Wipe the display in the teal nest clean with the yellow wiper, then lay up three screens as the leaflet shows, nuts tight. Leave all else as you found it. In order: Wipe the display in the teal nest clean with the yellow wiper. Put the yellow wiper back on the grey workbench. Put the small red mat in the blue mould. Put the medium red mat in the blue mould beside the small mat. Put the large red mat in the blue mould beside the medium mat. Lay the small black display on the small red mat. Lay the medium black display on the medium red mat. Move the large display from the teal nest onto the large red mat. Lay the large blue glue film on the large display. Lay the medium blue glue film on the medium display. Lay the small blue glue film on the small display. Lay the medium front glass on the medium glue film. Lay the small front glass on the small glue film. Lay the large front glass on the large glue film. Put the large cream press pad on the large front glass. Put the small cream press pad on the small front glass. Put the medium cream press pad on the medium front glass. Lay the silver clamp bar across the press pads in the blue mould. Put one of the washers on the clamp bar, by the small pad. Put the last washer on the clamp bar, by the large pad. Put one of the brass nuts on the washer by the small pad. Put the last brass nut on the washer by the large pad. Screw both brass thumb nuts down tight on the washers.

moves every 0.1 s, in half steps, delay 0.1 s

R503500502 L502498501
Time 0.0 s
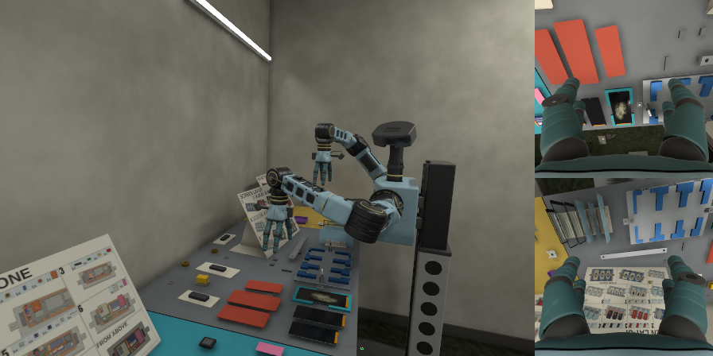C509 R562549573500600500457500410112t519434631i519566631m481566631r481434631e614511627 L509589485500600500542500591112t519566631i519434631m481434631r481566631e566556439

R503496502 L502496501
R503490502e498492499 L503488502e500490500
R502478501e498480499 L503478502e500480500
R503466499e498466499 L504466500e500466500
R504456500e498454499 L503454499e500454500
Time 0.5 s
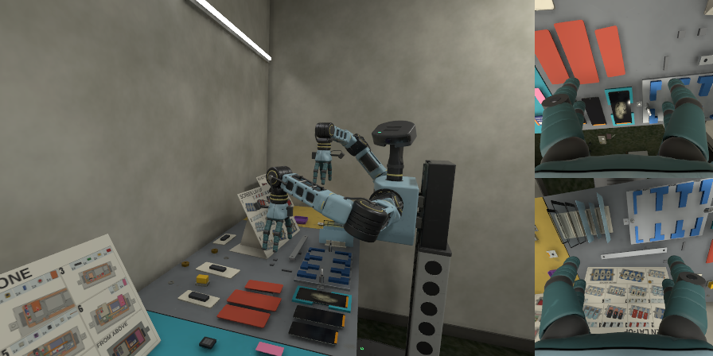C509 R562547573500600500457500410112t519434631i519566631m481566631r481434631e614508627 L509587485500600500542500591112t519566631i519434631m481434631r481566631e566554439

R504444500e498448499 L503444499e500444500
R503434502e499444497 L502432501e499438502
R503430502e499442495 L503428502e498436503
R502434501e499444495 L503434502e499440502
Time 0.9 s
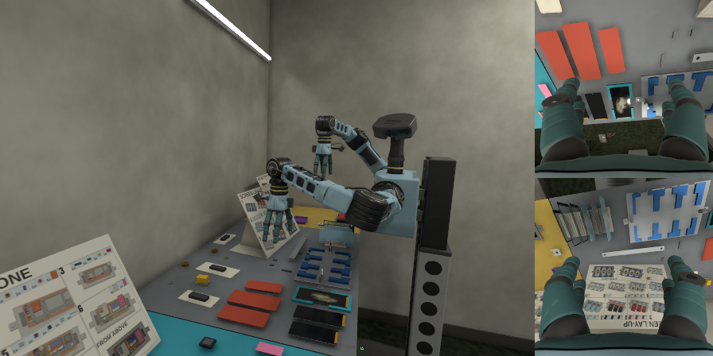C509 R562538573500600500457500410112t519434631i519566631m481566631r481434631e614499626 L509578485500600500542500591112t519566631i519434631m481434631r481566631e566544439

R503442499e499446497 L503442502e499444502
R504446500e498446499 L503446499e500446500
R504444500e498446499 L503444499e500444500
R503444502e498446499 L503444499e500444500
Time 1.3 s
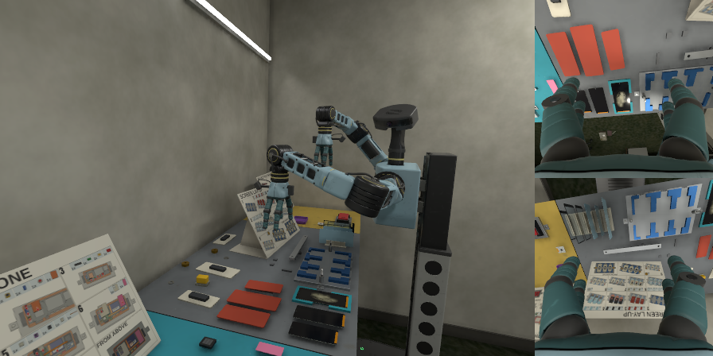C509 R562527573500600500457500410112t519434631i519566631m481566631r481434631e614491626 L509567485500600500542500591112t519566631i519434631m481434631r481566631e566536439

R503442502e498446499 L503442502e499444502
R503446502e498446499 L503444502e499444502
R503446502e498446499 L503444502e500444500
R503446502e498446499 L503442502e500444500
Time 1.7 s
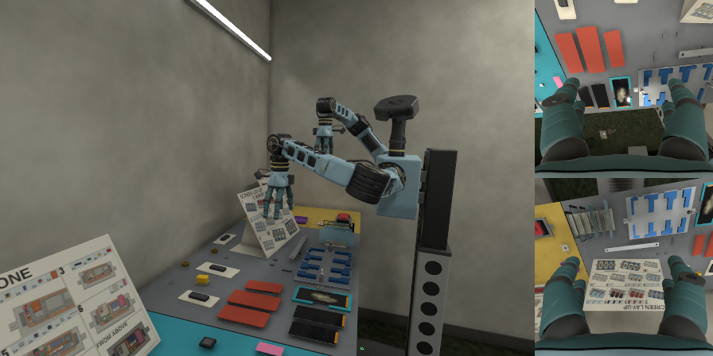C509 R562519573500600500457500410112t519434631i519566631m481566631r481434631e614482626 L509558485500600500542500591112t519566631i519434631m481434631r481566631e566527439

R503446502e498446499 L503444502e500444500
R504444500e498446499 L503442499e499444502
R504446500e498446499 L503446499e500444500
R503444499e497446498 L503444499e500444500
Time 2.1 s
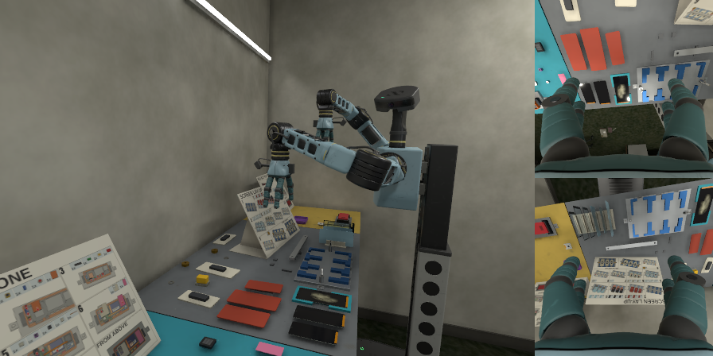C509 R562510573500600500457500410112t519434631i519566631m481566631r481434631e614473626 L509550485500600500542500591112t519566631i519434631m481434631r481566631e566518439

R502444501e498446499 L503444502e500444500
R503444502e498446499 L503444502e499444502
R503444502e498446499 L503444502e499444502
R503444502e498446499 L503444502e500444500
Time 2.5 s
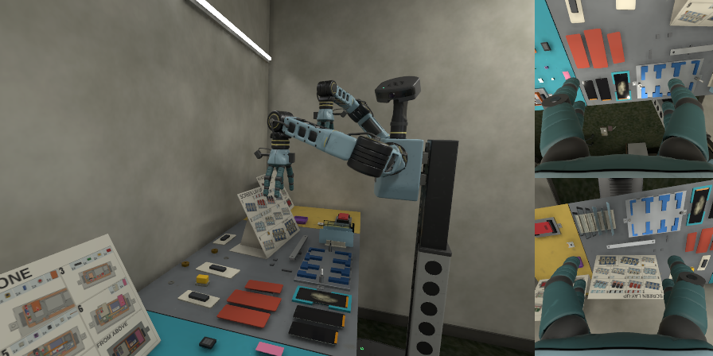C509 R562502573500600500457500410112t519434631i519566631m481566631r481434631e614464626 L509542485500600500542500591112t519566631i519434631m481434631r481566631e566509439

R503444502e498444499 L503442502e500444500
R504442500e498444499 L504442500e500442500
R504444500e498444499 L504444500e500442500
R504450500e497446501 L504450500e500446500
